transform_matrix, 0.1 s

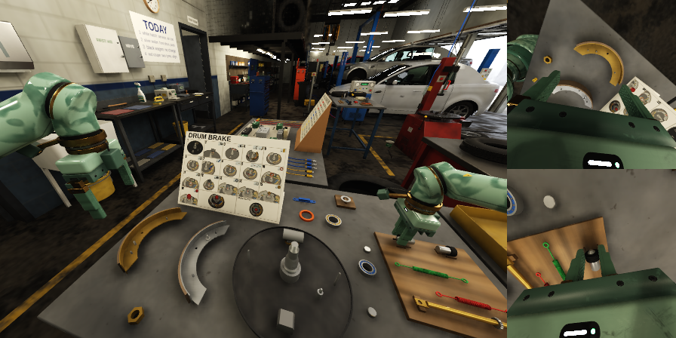R 616 -327 902, 0 -1 -100, 100 -4 0, 25. L 399 420 1085, 1 0 -100, 94 35 1, 110. Base. Head 14 31. Camera 176 22 1344, 83 21 -51, 25 -97 0
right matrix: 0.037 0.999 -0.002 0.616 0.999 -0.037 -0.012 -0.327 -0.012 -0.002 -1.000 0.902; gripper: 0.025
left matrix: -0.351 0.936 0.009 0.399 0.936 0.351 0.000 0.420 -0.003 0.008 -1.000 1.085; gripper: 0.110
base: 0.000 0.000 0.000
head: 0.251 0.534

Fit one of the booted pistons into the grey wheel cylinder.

right matrix: 0.037 0.999 -0.002 0.613 0.999 -0.037 -0.012 -0.317 -0.012 -0.001 -1.000 0.929; gripper: 0.017
left matrix: -0.351 0.936 0.009 0.399 0.936 0.351 0.000 0.421 -0.003 0.009 -1.000 1.085
